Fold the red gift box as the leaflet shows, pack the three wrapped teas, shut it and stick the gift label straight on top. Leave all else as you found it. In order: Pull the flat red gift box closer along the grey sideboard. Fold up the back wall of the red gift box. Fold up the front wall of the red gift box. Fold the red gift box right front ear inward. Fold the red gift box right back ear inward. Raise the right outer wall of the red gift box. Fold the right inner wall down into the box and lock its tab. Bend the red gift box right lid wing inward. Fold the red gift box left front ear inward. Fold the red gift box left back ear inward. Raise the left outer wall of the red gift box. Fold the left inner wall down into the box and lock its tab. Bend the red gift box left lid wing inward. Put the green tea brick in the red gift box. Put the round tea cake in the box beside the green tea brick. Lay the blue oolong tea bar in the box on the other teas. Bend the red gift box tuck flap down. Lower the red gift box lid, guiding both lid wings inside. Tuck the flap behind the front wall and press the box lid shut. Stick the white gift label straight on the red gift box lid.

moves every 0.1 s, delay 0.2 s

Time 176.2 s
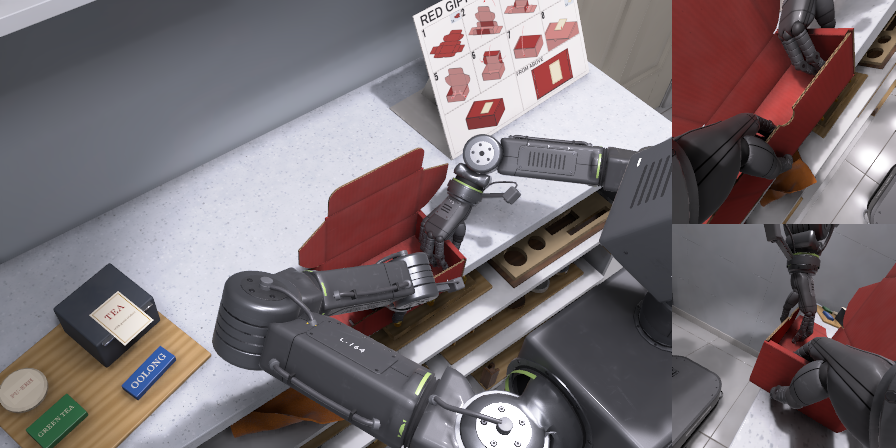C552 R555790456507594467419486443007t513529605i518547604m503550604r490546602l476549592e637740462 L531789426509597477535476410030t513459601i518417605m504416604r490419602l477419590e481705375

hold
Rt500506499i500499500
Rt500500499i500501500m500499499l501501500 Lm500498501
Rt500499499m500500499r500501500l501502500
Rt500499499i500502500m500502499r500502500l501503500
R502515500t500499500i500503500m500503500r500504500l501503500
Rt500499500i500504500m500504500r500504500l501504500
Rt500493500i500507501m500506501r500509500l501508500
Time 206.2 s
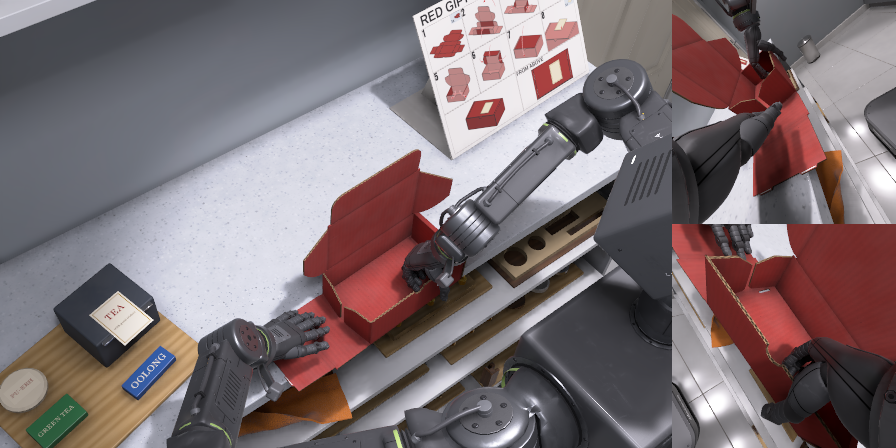C552 R546791441522596484421527556041t513508605i518560604m504564603r489565602l477567592e612706470 L487792406502600502435502424024t547413562i522382584m504371586r485379582l467397571e473719322

Le511529492
Le513531492
Le515533493
Le518535494
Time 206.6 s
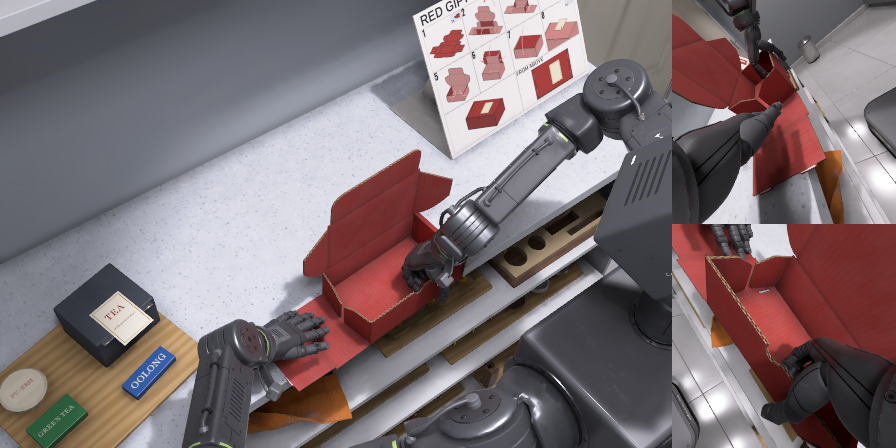C552 R546791441522596484421527556041t513508605i518560604m504564603r489565602l477567592e612706470 L487792406502600502435502424024t547413562i522382584m504371586r485379582l467397571e476728319

Le521538496
Le524540498
Le527543502
Le528540504
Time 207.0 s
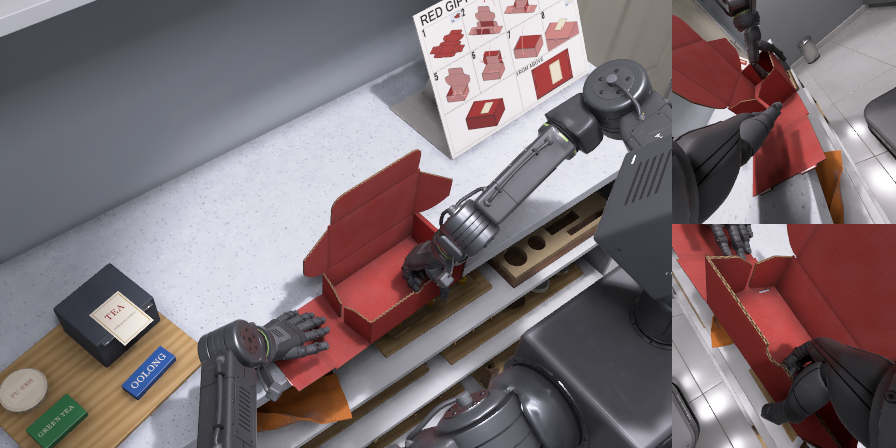C552 R546791441522596484421527556041t513508605i518560604m504564603r489565602l477567592e612706470 L487792406502600502434503425024t547413562i522382584m504371586r485379582l467397571e482740318

hold
hold
hold
hold
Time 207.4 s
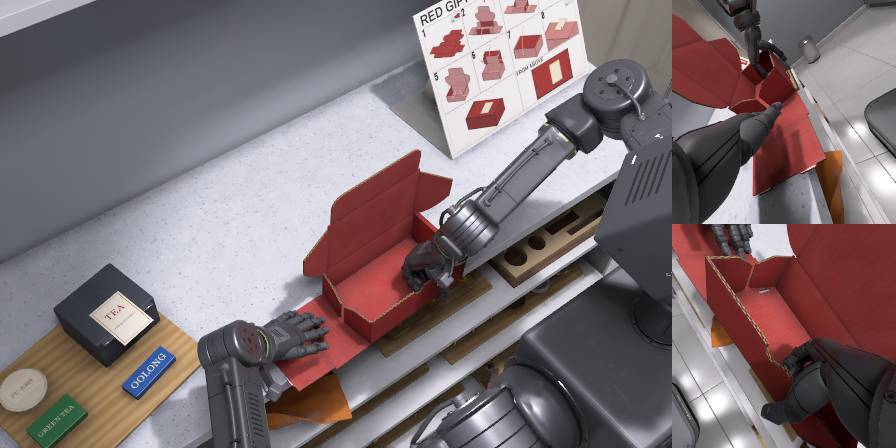C552 R546791441522596484421527556041t513508605i518560604m504564603r489565602l477567592e612706470 L487792406502600502435503424024t547413562i522381584m504371586r485379582l467397571e489750319

L501498500500499501500
L505492498503493499500
L509485495506486498500i501500500e499488473
L514480494509481496500e500485464
L516477493511479496500i500500499
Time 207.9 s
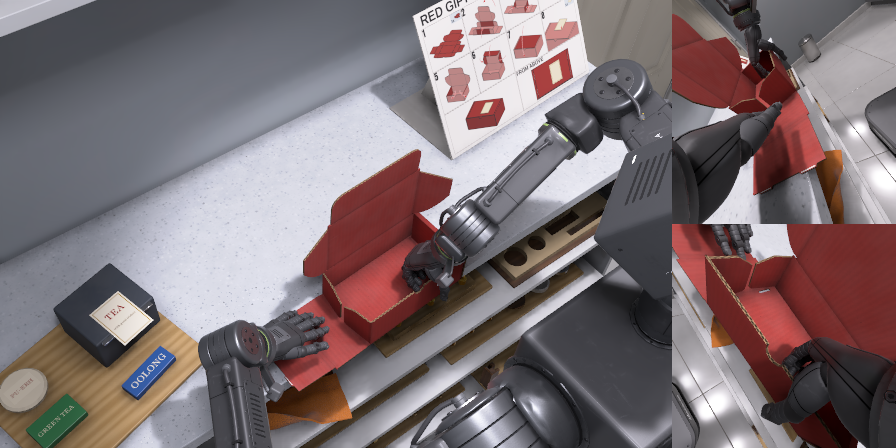C552 R546791441522596484421527556041t513508605i518559604m504564603r489565602l477567592e612705470 L488791405502600503437504422024t547413562i522381584m504371586r485379582l467397571e490749315

L517477495511479495500
L518476496512479495500i500499499
L518476498511479495500i500496496
L518477499511479495500
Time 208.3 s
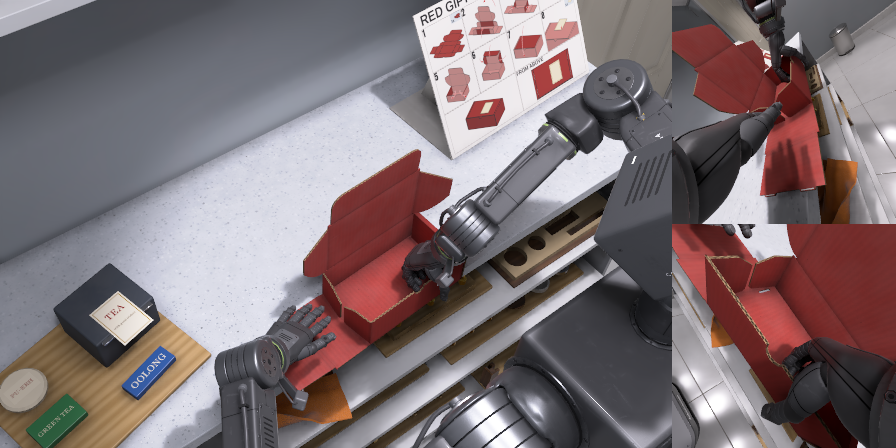C552 R546791441522596484421527556041t513508605i518560604m504564603r489565602l477567592e612706470 L493784404504599515458515411023t547413562i522383586m504371586r485379582l467397571e491744303

L518478502511479495500
L517480506512479496500i500500499
L515485513512479497500i500500499
L511490521511479498500
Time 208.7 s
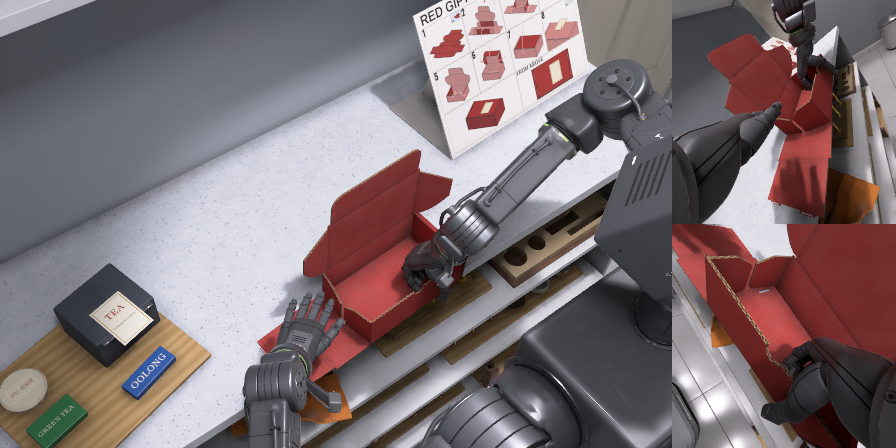C552 R546791441522596484421527556041t513508605i518560604m504564603r489565602l477567592e612706470 L498776404504596529481529406024t547413562i522380583m504371586r485379582l467397571e497746296

L505495528510481499500i500500499
L500497533508484500500i501497496
L493498535
L487499535
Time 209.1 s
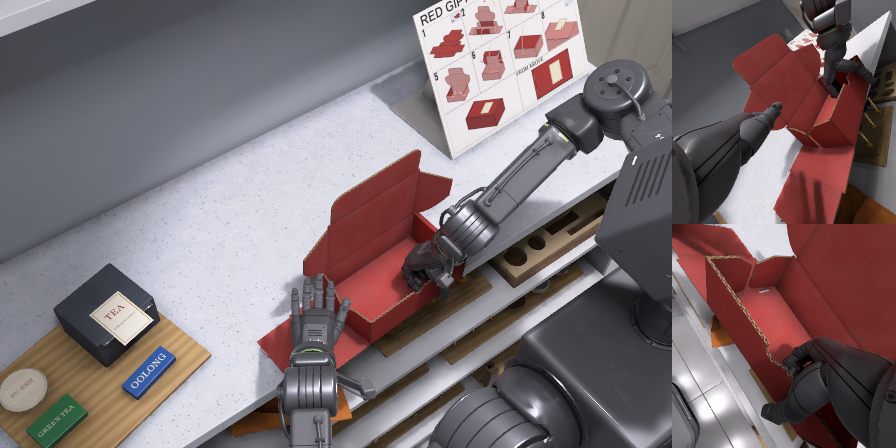C552 R546791441522596484421527556042t513508605i518560604m504564603r489565602l477567592e612706470 L501773411498592540503540409023t547413562i522383586m504371586r485379582l467397571e509759301

L483500535
L482500533
L487500524r500499499
hold
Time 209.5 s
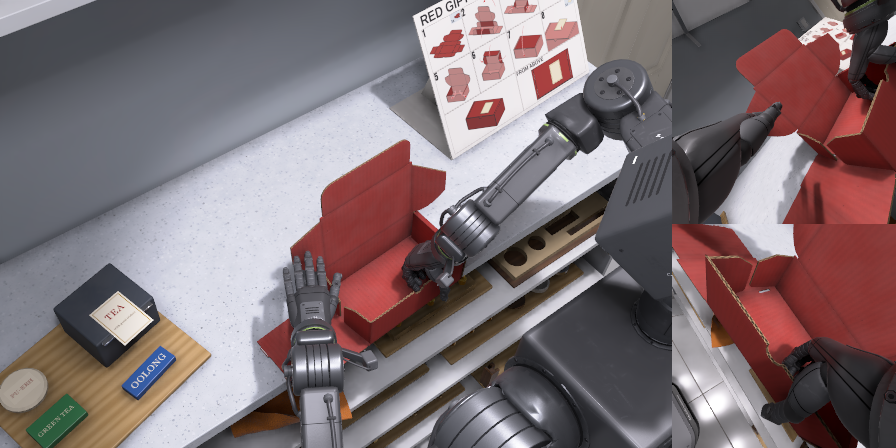C552 R546791441522596484421527556042t513508605i518560604m504564603r489565602l477567592e612706470 L497773422495590543508543410023t547413562i522382584m504372586r485379582l467397571e508764313

Lm499499498
L501500498m499498498
L506502481500499500500
L512503462e514493459
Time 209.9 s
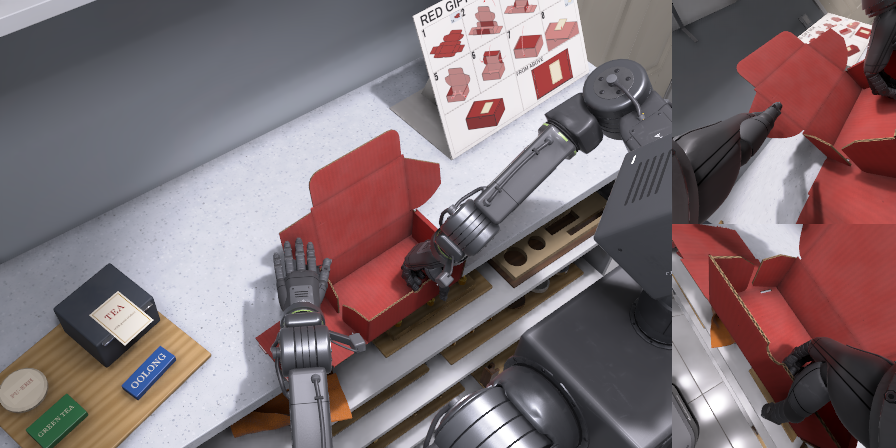C552 R546791442522596484421527556042t513508605i518560604m504565603r489565602l477567592e612706470 L494773426495590543508543410023t547413562i522382584m505373587r485378581l467397571e506764316

L517505447m498499498e519486442
L518505443500500500500m498500499e520480438
L514504458i500500499m500501500
L508502476
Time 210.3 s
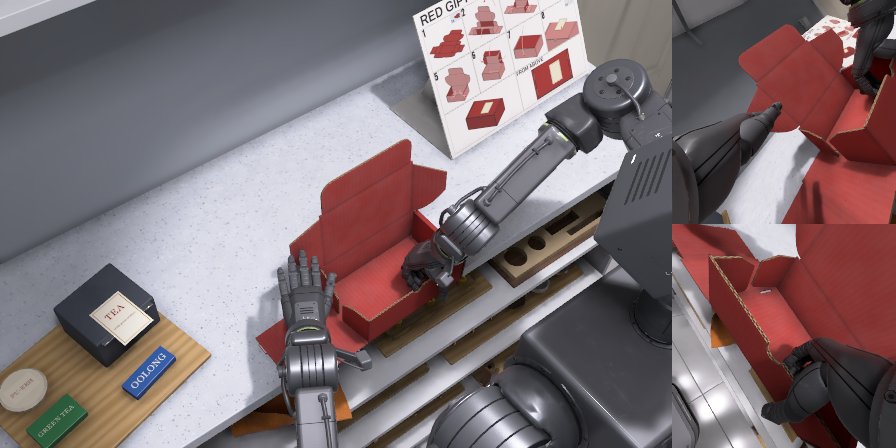C552 R546791442522596484421527556042t513508605i518560604m504565603r489565602l477567592e612705470 L498774415495590543509544410024t547413562i522381584m503371585r485378581l467397571e512760301

hold
Li500497496m500500501
Lm500500501
hold
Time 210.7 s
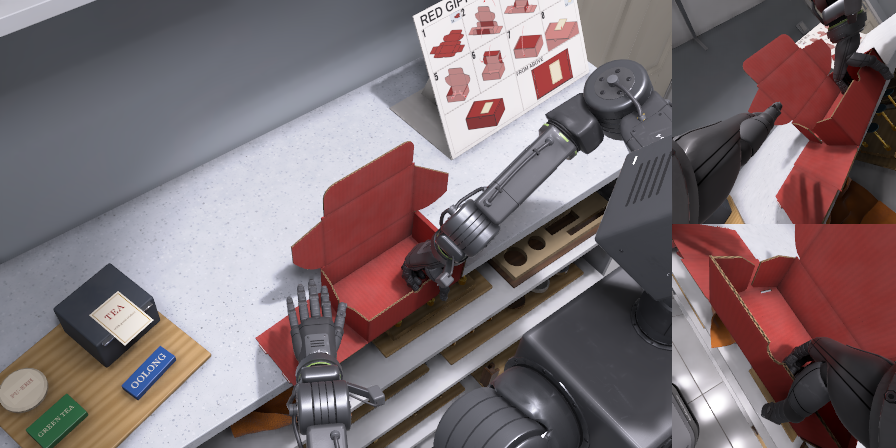C552 R546791442522596484421527556042t513508605i518561604m504565603r489565602l477567592e612706470 L500774406495590544509544411023t547413562i522383586m503371585r485378581l467397571e514758294

L502507491498499500500
L505520475496497499500
L508533460493496499500
L510540450492494499500
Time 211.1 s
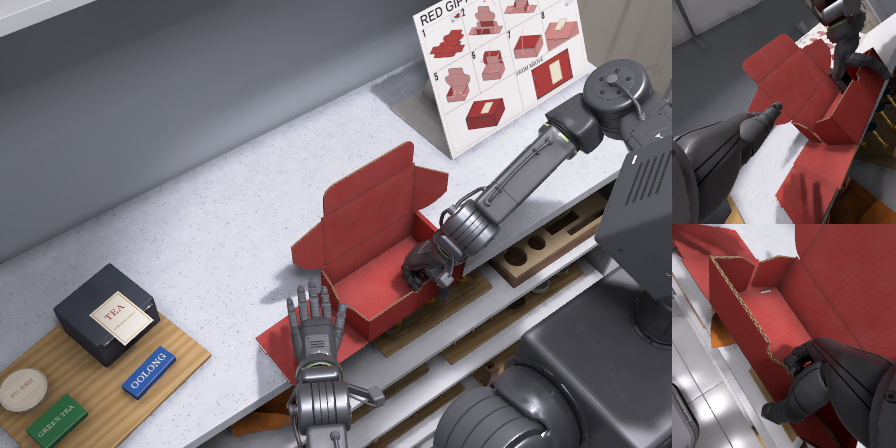C552 R546791442522596484421527556042t513508605i518560604m504565603r489565602l477567592e612706470 L501775405495590543509543410023t547413562i522382585m503371586r485378581l467397571e515757292

L510543447491494499500
L510543446491494499500
L510546453492494499500
L512551464494494499500
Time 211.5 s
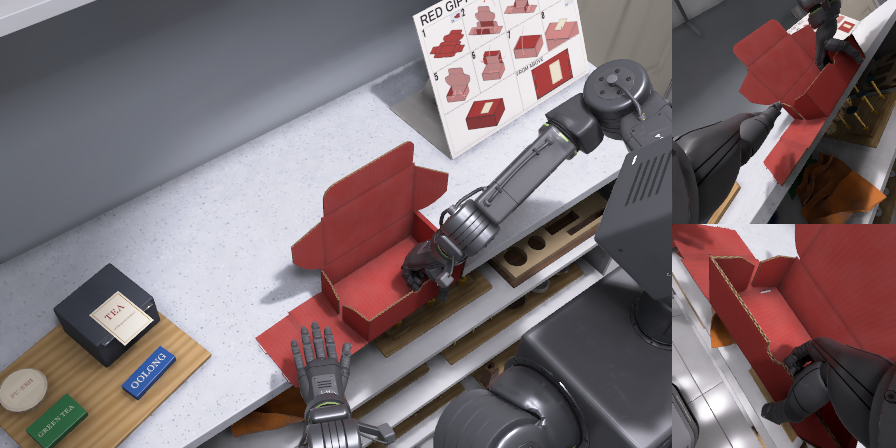C552 R546791442521596484421527556042t513508605i518561604m504565603r489565602l477567592e612706470 L504788389494593535515535408023t547413562i522382585m503371586r485378581l467397571e526750279

L509549482497494500500
L503541501499495500500
L495525515
L489509521
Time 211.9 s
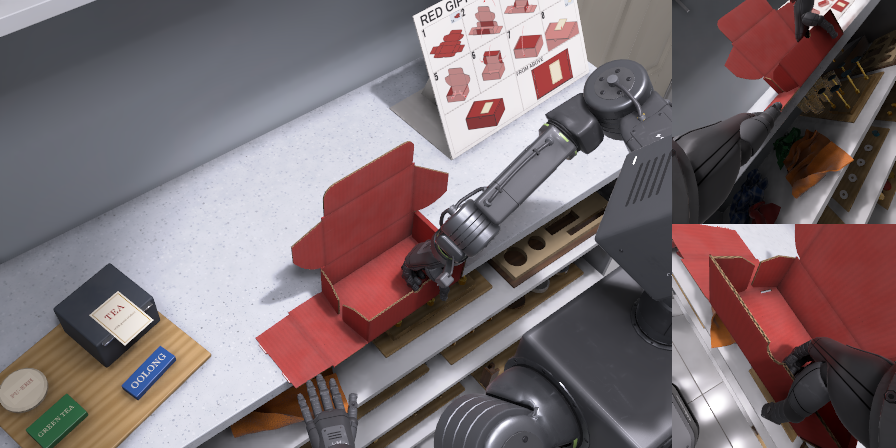C552 R546791441521596484421527556042t513508605i518561604m504565603r489565602l477567592e612706470 L507804378493595529522530407023t547413562i522382585m503371586r485378581l467397571e535750276

L487493521
L490479516500500500500
L492469517500503500500
L492464521500506500500m500499499
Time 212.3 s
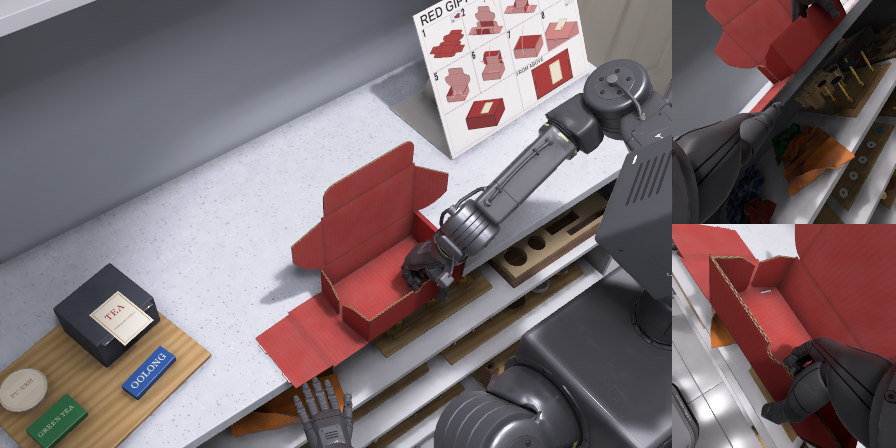C552 R546791442522596484421527556042t513508605i518561604m504565603r489565602l477567592e612706470 L504807384492595529524530408023t547413562i522382584m504372586r485378582l467397571e533755281

L493461524500511500500e457494511
L496459523500517500500e444483510
L503459521501522500500i501497496
L509462521500524500500i501496495
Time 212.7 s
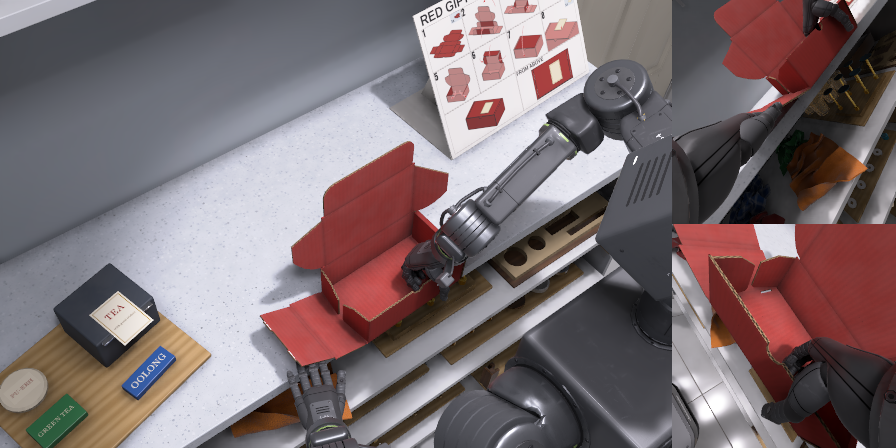C552 R546791441521596484421527556042t513508605i518561604m504565603r489565602l477567592e612706470 L501795390494595530517530406023t547413562i522383585m504371586r485378582l467397571e521753284

L515468525500525500500i501496494
L520473530500524500500i502496494
L520481527500520500500i502496494
L514488518500513499500i502496494
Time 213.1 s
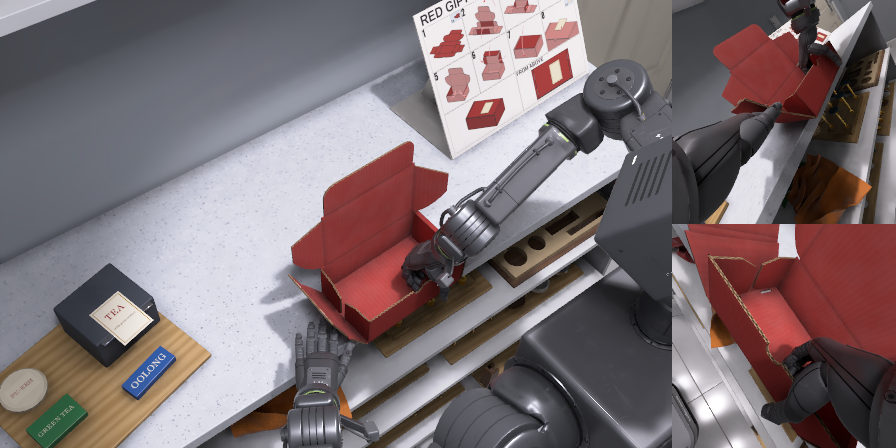C552 R546791441521596484421527556043t513508605i518561604m504565603r489565602l477567592e612706470 L504783397502595530491530405024t547413562i521382585m504371586r485378582l467397571e502745290

L501496504503509498500i502496493
L484502491509509496500i502497494e485470489
L469505483514509495500i502497494e494473481
L459506481517509494500i501498494e512497482
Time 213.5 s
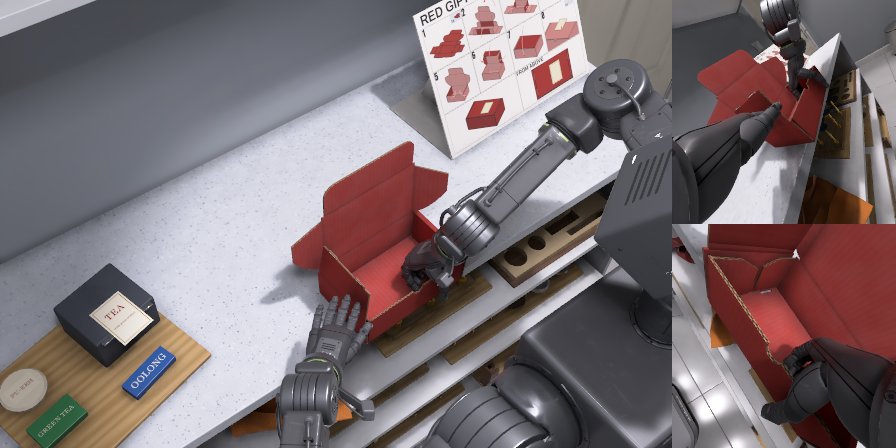C552 R546791442521596484421527556042t513508605i518561604m504565603r489565602l477567592e612706470 L508780402508595530476531408025t547413562i522380582m504371586r485378582l467397571e495741294

L457505483519509494500e528524490
L460503485520510493500i500499495e532538502
L463503488521510492500i500499499e527539513
L465503490521510491500i499501504
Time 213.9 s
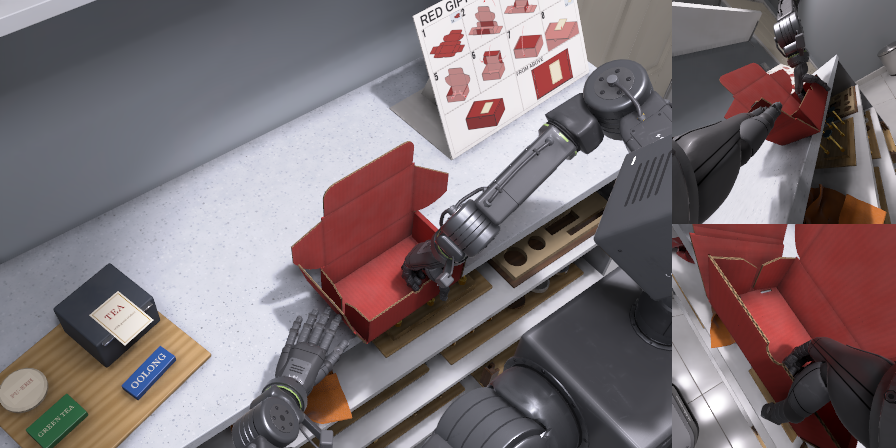C552 R546791442521596484421527556042t513508605i518561604m504565603r489565602l477567592e612706470 L496781397517587545469549418025t547413562i523378578m504371586r485378582l467397571e501744290

L471502492518509492500
L482501495
hold
hold
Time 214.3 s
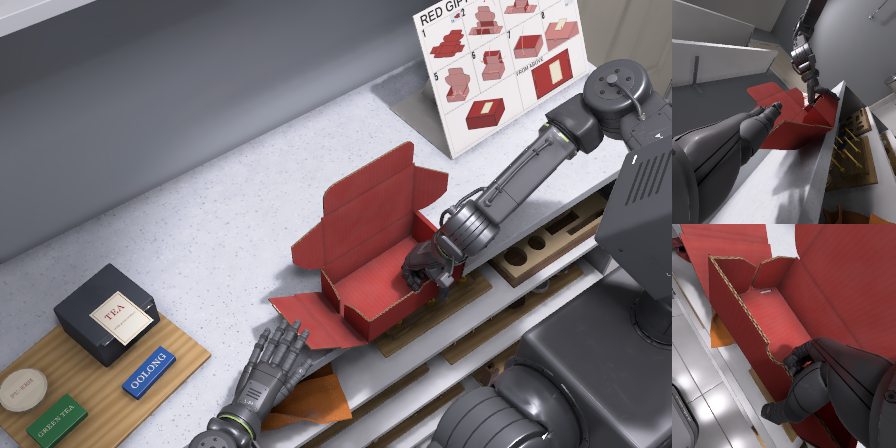C552 R546791442521596484421527556042t513508605i518561604m504565603r489565602l477567592e612705470 L485782393530573561467568435025t547413562i523379580m504371586r485378582l467397571e505753296

L501500501
hold
L501500501500500500500
hold
Lt502501501i500501502
Lt515514508i499507508m500505504r500502502
Lt518537524i497518517m500515512r501508508l501502503
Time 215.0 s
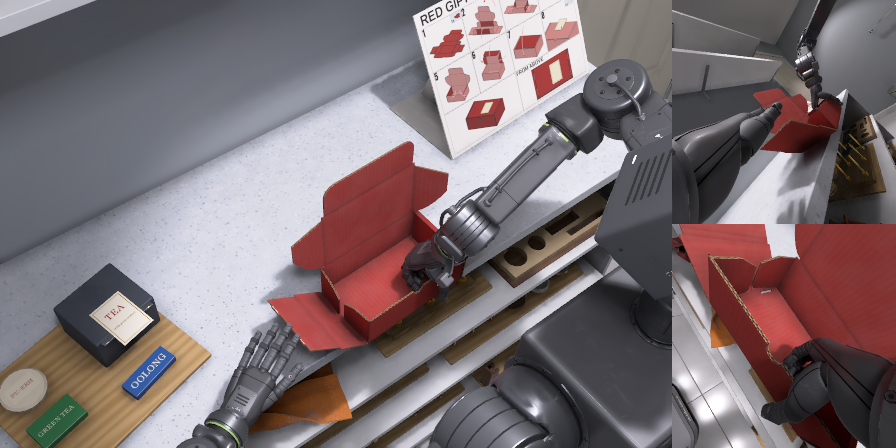C552 R546791442521596484421527556042t513508605i518561604m504565603r489565602l477567592e612706470 L484782393532571562467570437025t547413562i523379581m504371586r485378582l467397571e505754297

Lt503562536i496526519m500527517r502515513l504506507
Lt468576535m500528514r503525516l507511511
Lt453562522i498515508m500525508l508511510
Lt459539506r502515507
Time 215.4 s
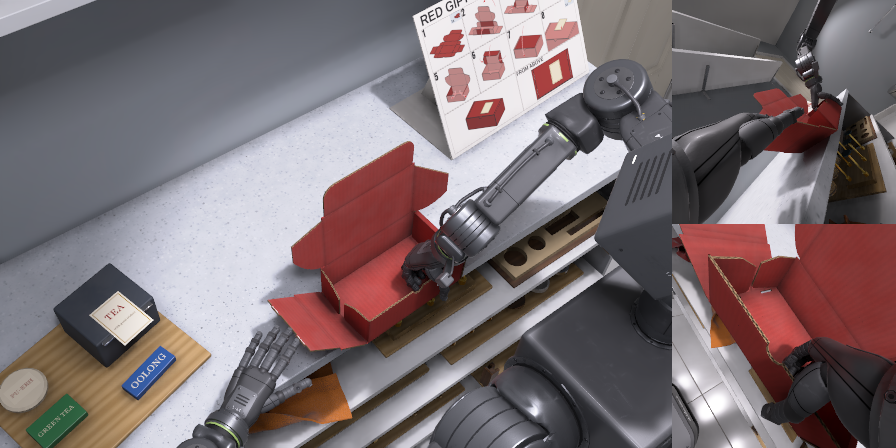C552 R546791442521596484421527556042t513508605i518561604m504565603r489565602l477567592e612706470 L484782393532571562467570437047t562456591i519401600m504391600r487389592l469400576e505754297

Lt478520498r501508503l503504503
Lt490509497l501504503
L506501505t496496500i500507501m500505500r500508501l501506504
L518504515500502500500t498493500i500513501m500511500r500512500l501509505
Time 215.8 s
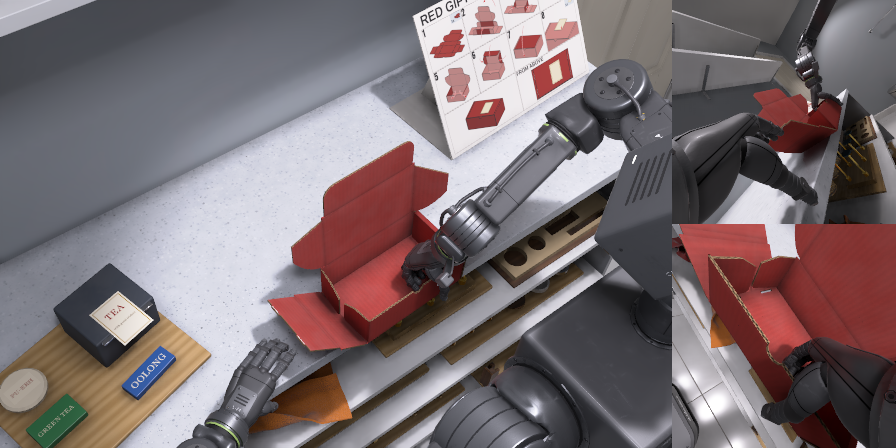C552 R546791442521596484421527556042t513508605i518561604m504565603r489565602l477567592e612706470 L484782393532571562467570437080t516508604i518411604m504410605r489408602l475410584e505754297

L528502522497501501500t499492501i500507501m500512500r500512500l501508504
L532494525492499503500t499494500i500505500m500505500r500505500
L530483522487495506500t500495500i500503500m500505500r500504500l500503501e483478488
L527475518484492508500t500493501i500504500m500501500l500503501
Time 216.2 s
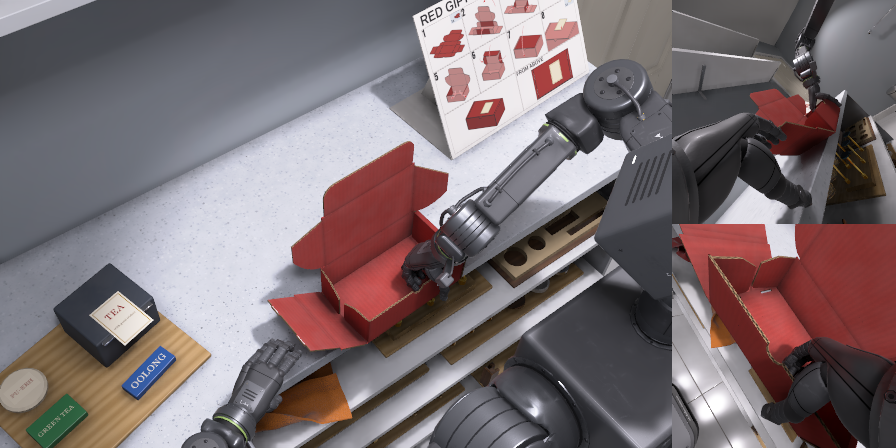C552 R546791442521596484421527556042t513508605i518561604m504565603r489565602l477567592e612705470 L489783397533572561466569436067t513501604i518421606m504421605r489421602l476419589e505755298

L527470517482491509500t501482500i500509500m500505500
L528469519482494509500t501473497i499514499m500507499
L530470523481497510500t500504499i500498500m500501500l501502501
L531472527481501509500i500493500
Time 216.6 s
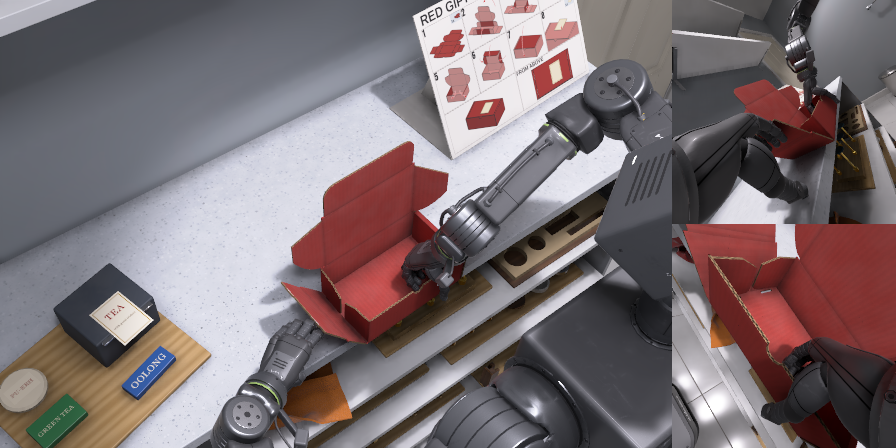C552 R546791442521596484421527556042t513508605i518561604m504565603r489565602l477567592e612706470 L497776403521585548466553422049t513488605i518428606m504425605r489424602l476422591e494741295

L530477529482503509500m499495501l501500500
L528483531485506508500l500499500
L526490531489509506500m500499500
L524497530494511503500
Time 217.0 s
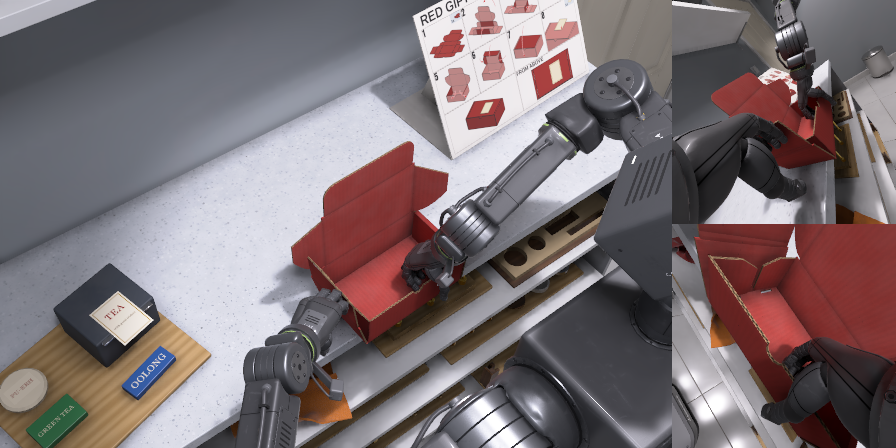C552 R546791442521596484421527556042t513508605i518561604m504565603r489565602l477567592e612706470 L507768411513595529461532414058t513495604i518426606m503424605r489424602l477424591e485738308

L522503528498514501500i500498499
L520508526500516500500
L516512523501519499500i501494499
L512517519502521499500i501493500
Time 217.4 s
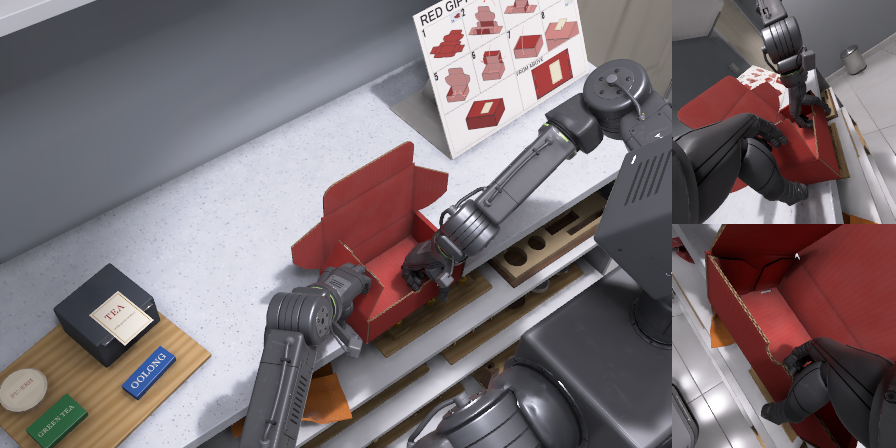C552 R546791442521596484421527556042t513508605i518561604m504565603r489565602l477567592e612706470 L514767420512597520449524417058t513497604i517429605m503424605r489424602l477423591e485745323

L507521515501521500500i501494500
L505525511498518503500i500495500
L503526508493514507500
L502526505489509512500i500502500
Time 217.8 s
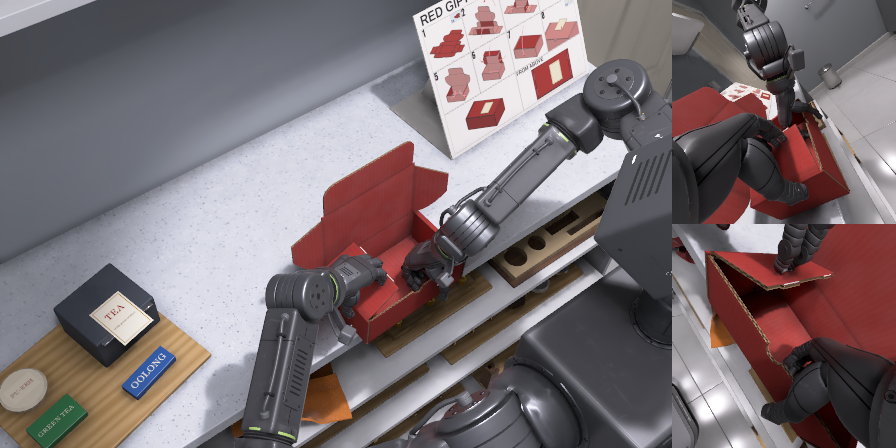C552 R546791442521596484421527556042t513508605i518561604m504565603r489565602l477567592e612706470 L518773426517597518432525431060t513497604i518422605m504424605r489424602l477423591e486749333

L500522502489506513500e497494522
L499514501492503510500i500503500
hold
hold
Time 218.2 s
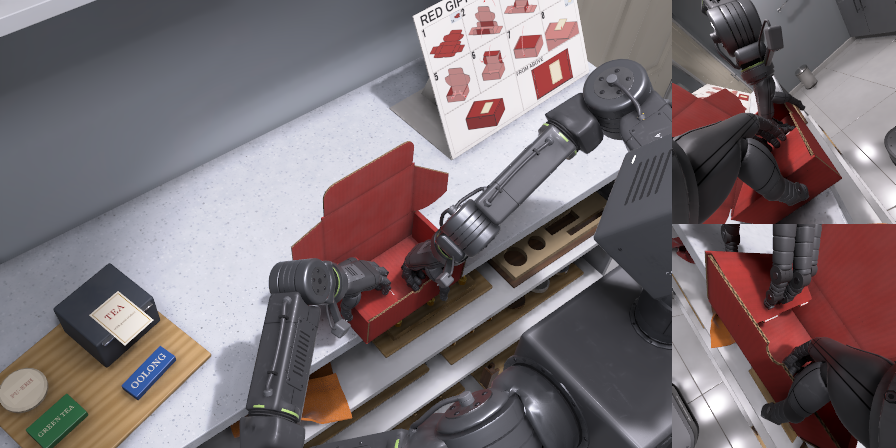C552 R546791442521596484421527556042t513508605i518561604m504565603r489565602l477567592e612706470 L518781427508600506422510438060t513497604i518423605m504424605r489424602l477423591e486748340

hold
Lm499501500
L500501501t500496500i500504500m499503500r500503500l500504501
L500502504499500501500t500494500i500507500m500505500r500505500l500507501
L500503507499500502500t500494500r500505500
